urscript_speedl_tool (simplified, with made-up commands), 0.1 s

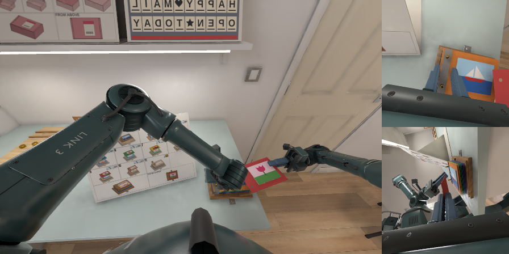R 334 455 314, -98 14 -13, 14 99 2, 3. L 101 484 282, -3 87 49, 100 1 5, 24. Base. Head 4 39. Camera 557, 0 63 78, 100 0 0

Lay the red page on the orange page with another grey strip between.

right: speedl(in_tool([0.028, -0.010, 0.188, 0.04, 0.47, -0.03]), a=5)
right: rq_move(255)
left: speedl(in_tool([-0.060, -0.031, -0.130, 0.02, 0.00, -0.03]), a=5)
left: rq_move(200)
set_base([0.000, 0.000, 0.00])
set_head([0.00, 0.00])
